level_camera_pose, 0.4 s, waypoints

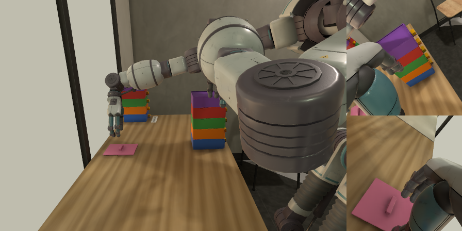R -287 416 1076, 3 100 1, -4 1 -100, 61, tips 21 18 153, 30 98 155, 6 99 154. L 160 202 824, 0 100 -1, 1 -1 -100, 119, tips 22 18 149, 29 -130 153, 5 -136 151. Base. Camera 509, -1 31 95, 100 3 0
R428604519503600501496501400061t500500500i500500500m500500500 L540551456500600499501499400119t500500500i500500500m500500500 B500500500

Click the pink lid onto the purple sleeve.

R431616509502600500496500400061i501500500m500499500 Li500495497m499500500
